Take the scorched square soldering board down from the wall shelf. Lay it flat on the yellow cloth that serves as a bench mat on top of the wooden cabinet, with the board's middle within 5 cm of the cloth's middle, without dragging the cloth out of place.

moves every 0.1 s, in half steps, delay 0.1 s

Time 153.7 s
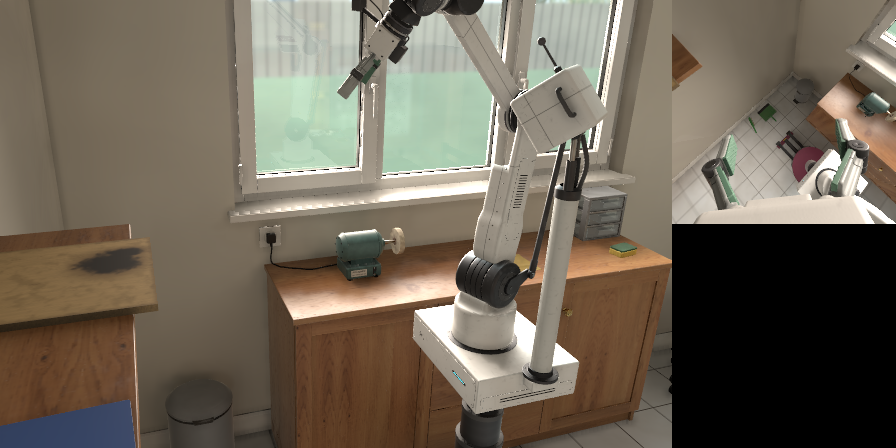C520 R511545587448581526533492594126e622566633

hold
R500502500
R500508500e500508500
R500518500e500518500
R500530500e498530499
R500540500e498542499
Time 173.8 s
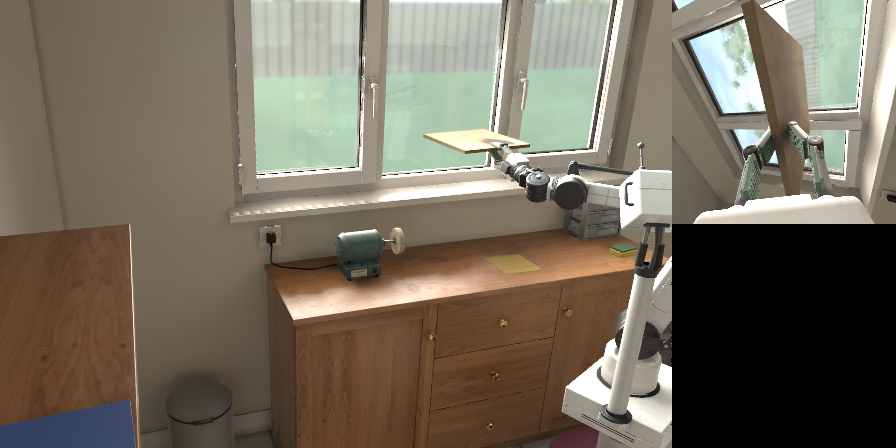C520 R645624768464471589489596527013e780643656

R590616501500506500500
R588616502500506500500
R585618503497506501500
R580620503496506500500
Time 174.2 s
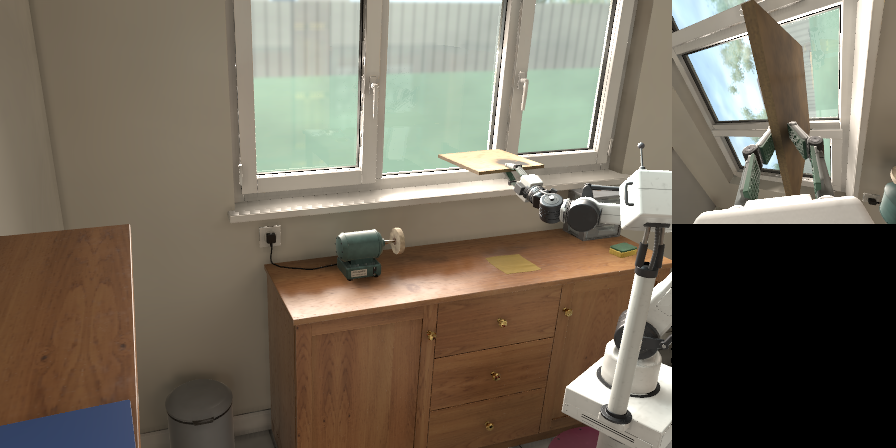C520 R659643768466473590491596525013e789647648

R580622504496506500500
R575624504496506498500
R572626505496506498500
R569628508495506497500
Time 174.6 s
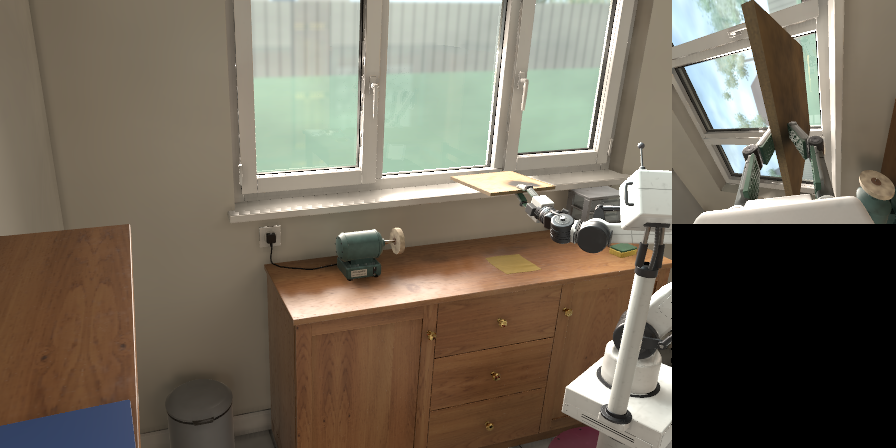C520 R671662769468477592492597522013e794652641

R566630508494504499500
R561632508492504498500
R556634510492504498500
R552632510492504498500
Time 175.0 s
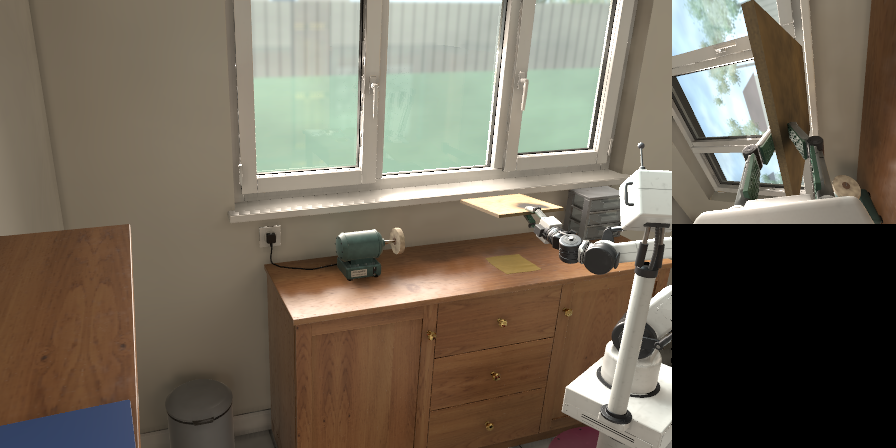C520 R682684770470483594495598517013e793653635

R546628511492504498500
R540616510492502498500
R531600510492502498500
R523578508494502499500
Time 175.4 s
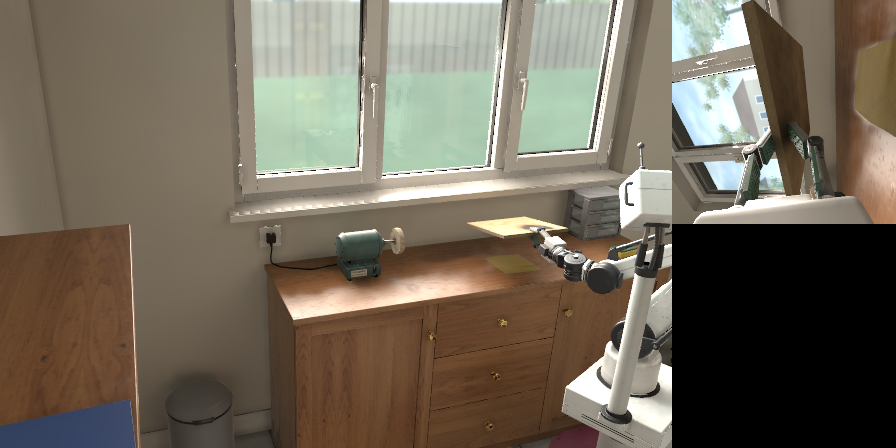C520 R689706772471490595497599510013e781648638

R515558506
R508534502
R504516502502500501500
hold
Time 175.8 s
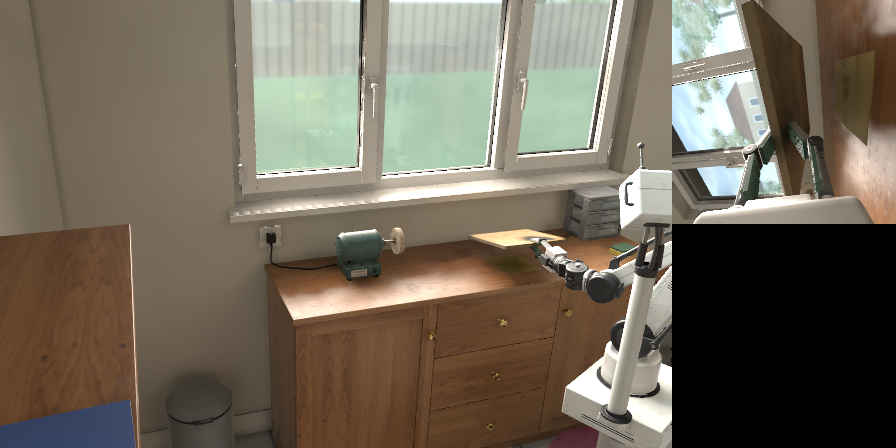C520 R691713773472492596497600507013e776644642

hold
hold
R501496498
R501496498504500500500
hold
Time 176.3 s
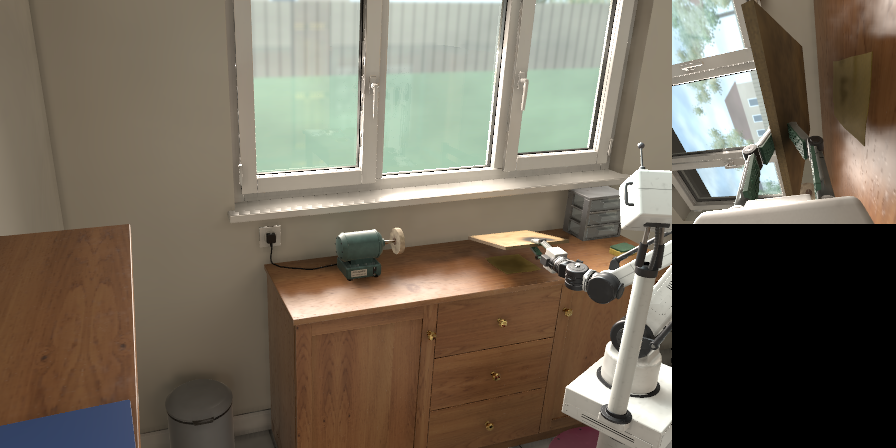C520 R691714773472493596497600506013e775644643

R500502504503500499500
R498508512500500500500
R495524522496500498500
R494540528494500499500
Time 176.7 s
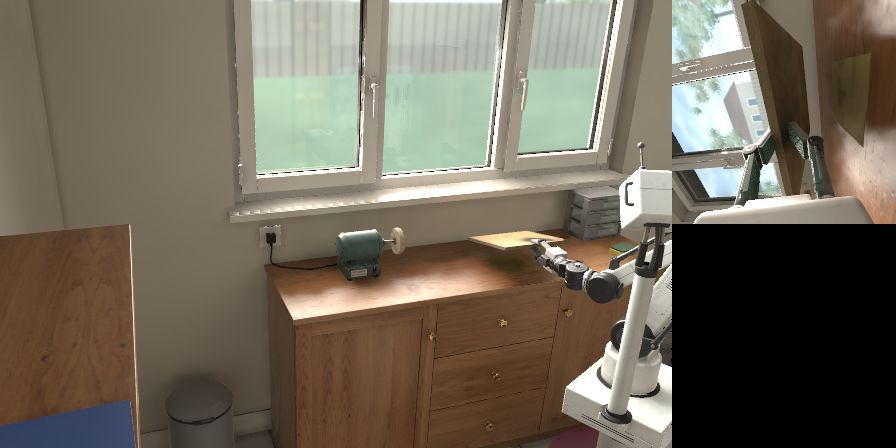C520 R691715774471494596498600505013e775644643

R492552527492500498500
R496556520492500498500
R499550511492500498500
R499542502492500498500
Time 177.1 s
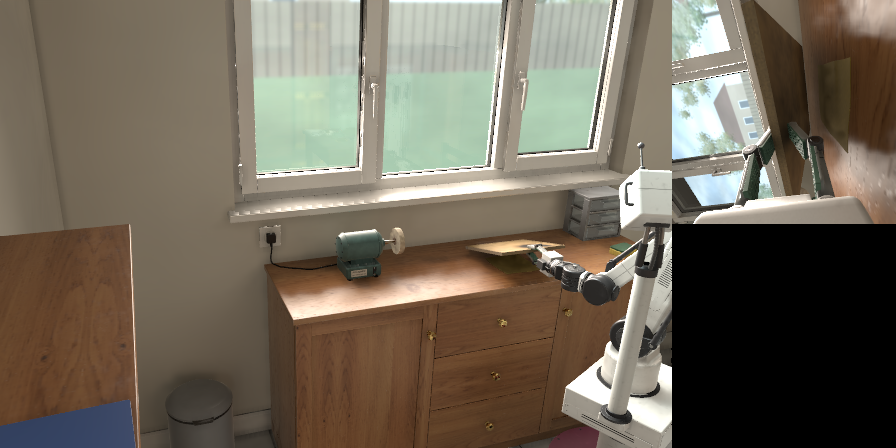C520 R690723778471501596500600499013e765640652

R501536498488500496500
R503538495482500495500
R502546492474500493500
R503552490468500492500
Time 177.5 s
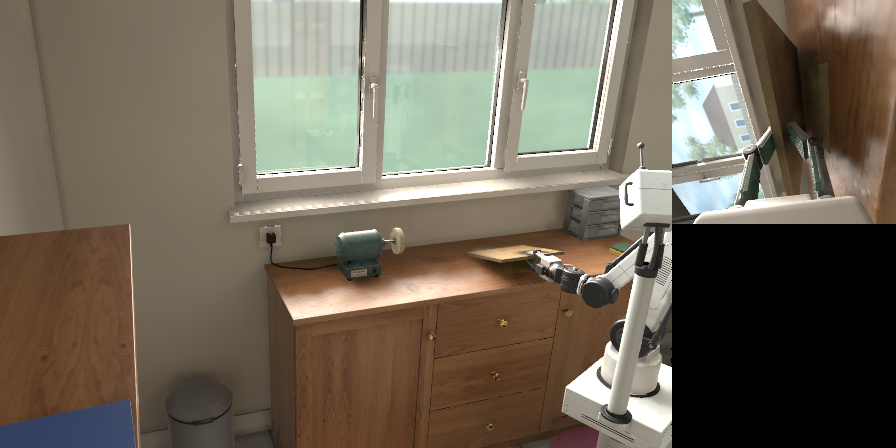C520 R691730778472508596503600492013e761639656

R501552489466500491500
R500550491468500492500
R499540493473500492500
R500528496481500494500
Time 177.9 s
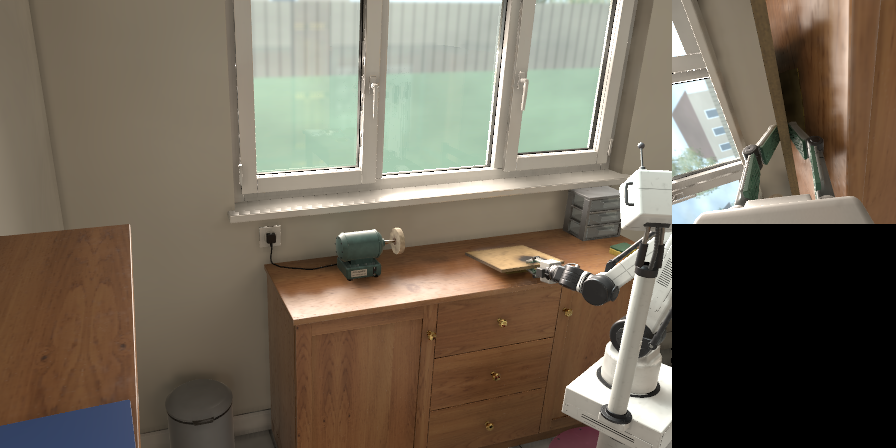C520 R691738776473525593507597476013e764640653

R499518497486498497500
R501510498490498497500
R500504500492500498500
R500500500494500499500
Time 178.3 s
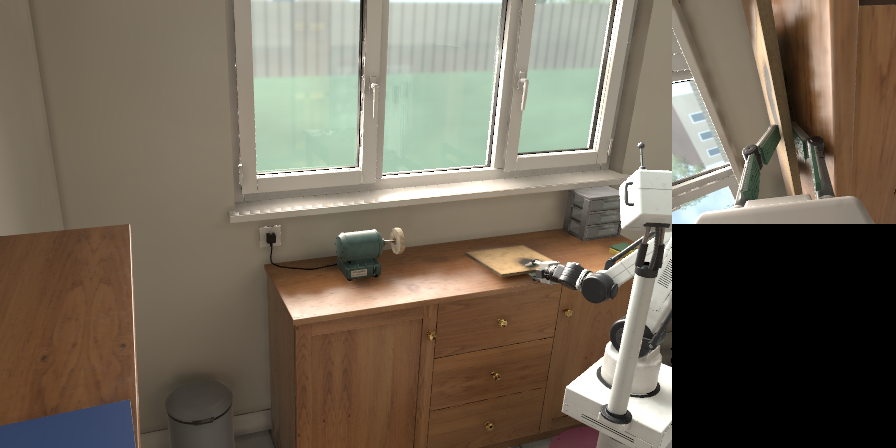C520 R691741776473532591509595469013e765640651

hold
R500500500496500500500
hold
hold
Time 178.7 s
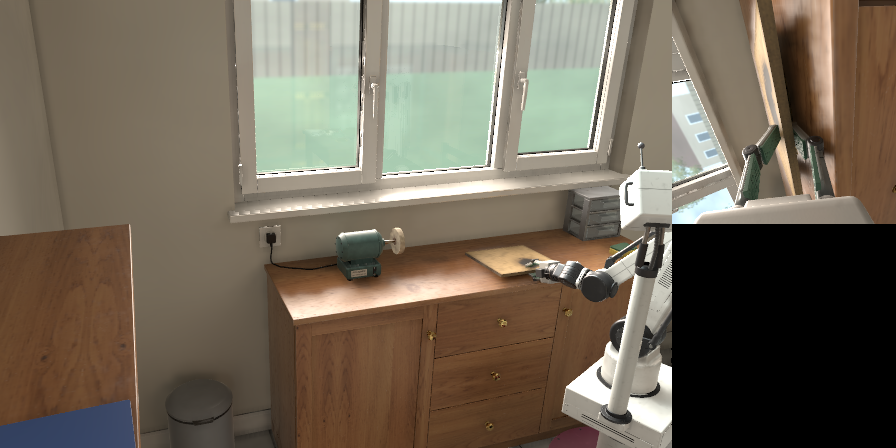C520 R691741776473534590510594468013e766640650

hold
R498500504490500497511
R498498508481500494523
R497496510467500489500
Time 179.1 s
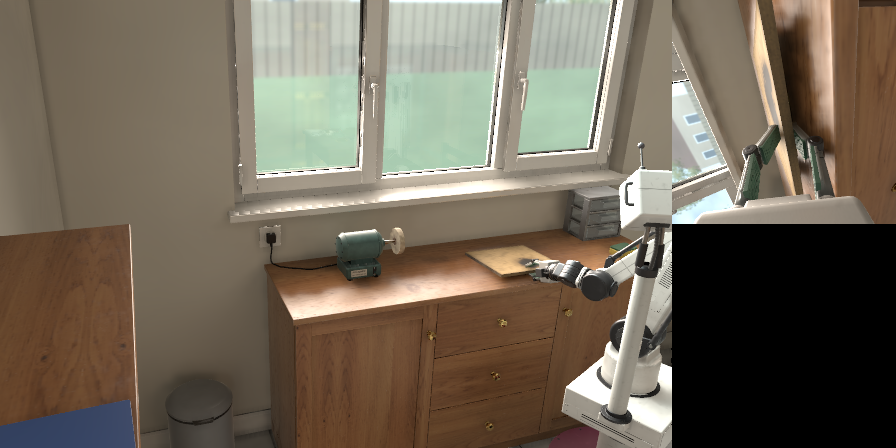C520 R691741776474538589511593464022e767641648

R499492506459500487525
R500492500453500486500
R501494494451500485504
R502498492450500487500
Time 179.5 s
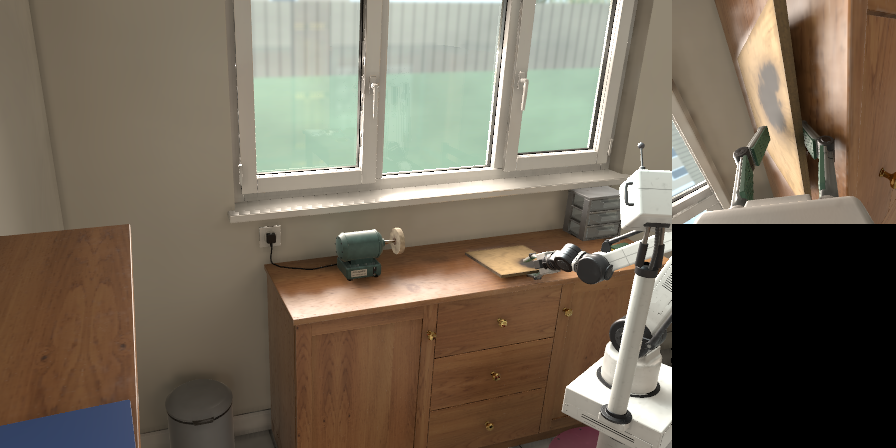C520 R691740777477559578517581443048e770643642

R501502489451500485500
R504504488453500486500
R504506488453500486500
R503506490457498488500
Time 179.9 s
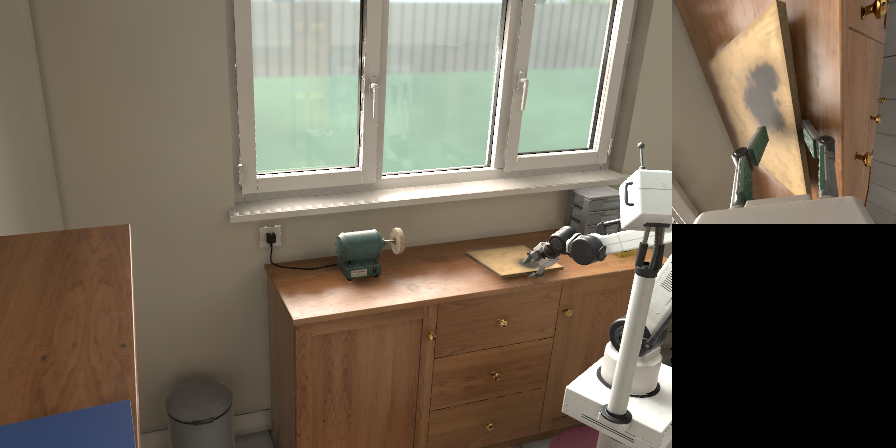C520 R691740776482576562522565427050e768643642

R500506491462498491503
R502500488473500492500
R506490481482500495510
R509468471
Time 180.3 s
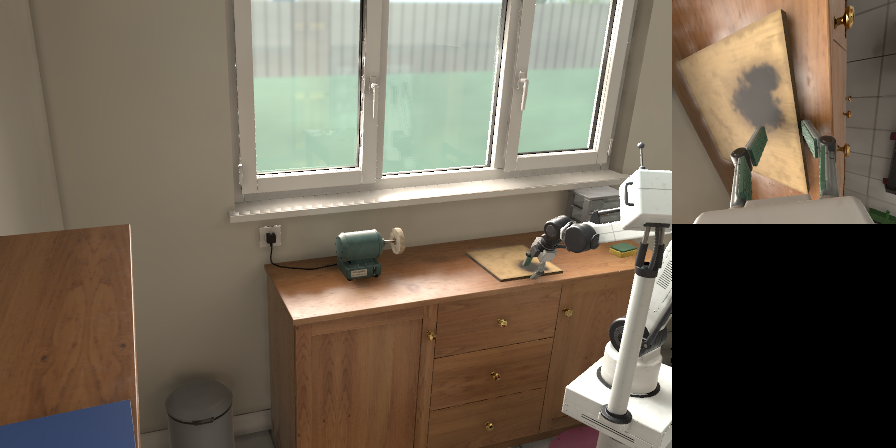C520 R692741774486588546525548416055e764641647

R513442464496500498511
R514412457
R514392457500500500513
R512390461
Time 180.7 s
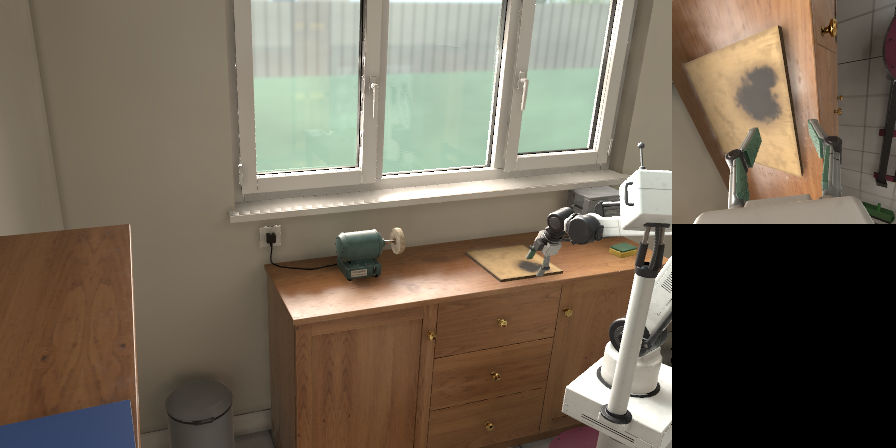C520 R693731769487589543526545415072e768643641

R510400469
R508426477
R506450485
hold
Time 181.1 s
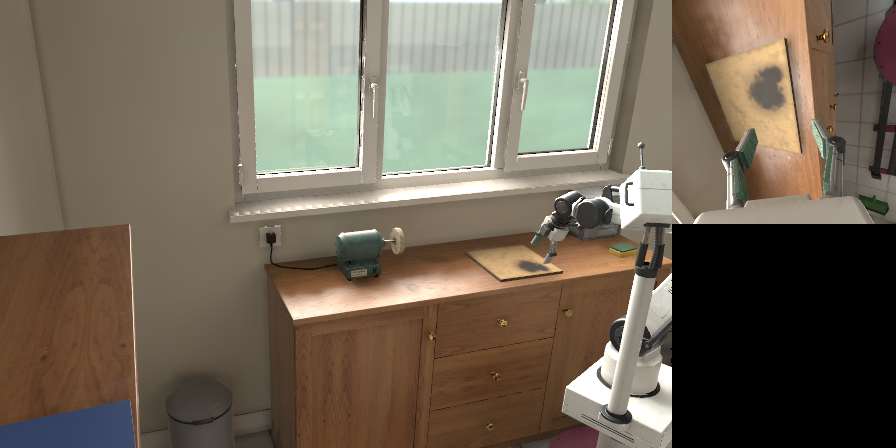C520 R695716764487589543526545415079e775648632

R501488498
hold
hold
R500500500
hold
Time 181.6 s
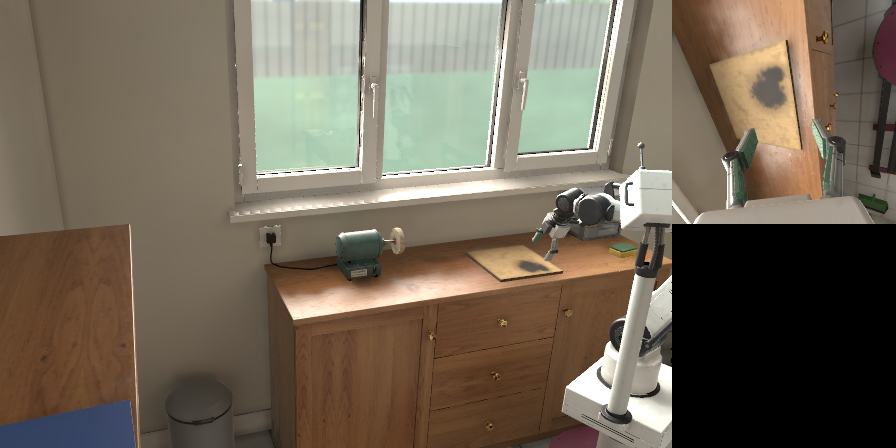C520 R695714763487589543525545415079e776648631

hold
hold
hold
R498502499
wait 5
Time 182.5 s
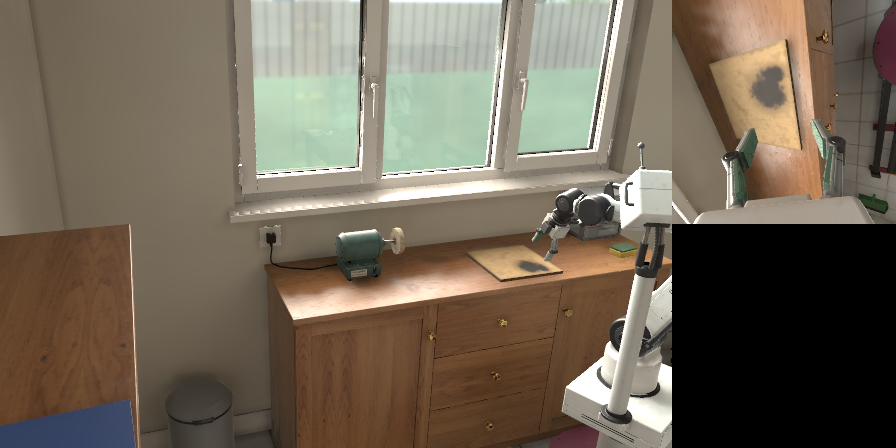C520 R695714763487589543525545415079e776648631

hold
hold
hold
hold
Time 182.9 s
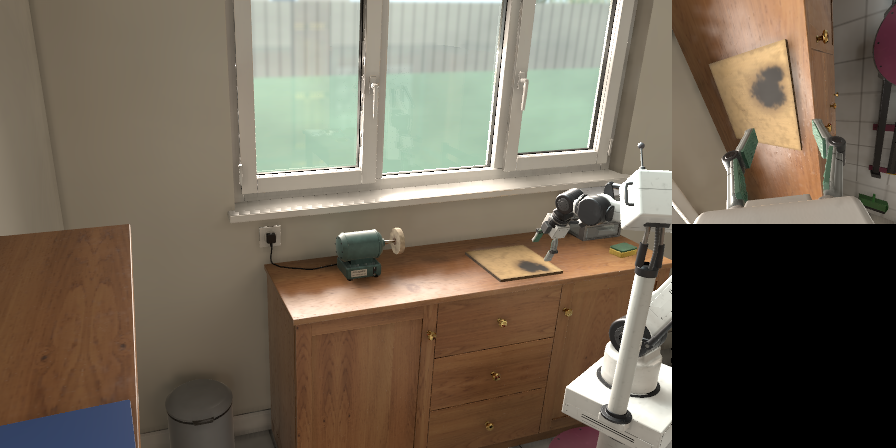C520 R695714763487589543525545415079e776648631

done
